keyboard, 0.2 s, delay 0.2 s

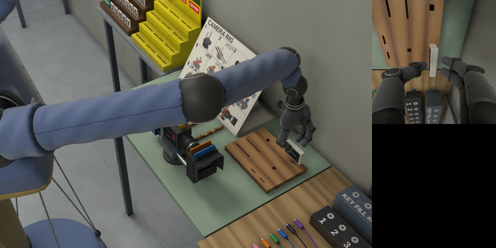R 370 1228 1152, 15 99 -1, 83 -12 54, 32, tips 0 -28 176, 15 26 178, -15 26 178. Base. Camera 1342, -1 70 71, 100 1 0

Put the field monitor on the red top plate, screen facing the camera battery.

> f3
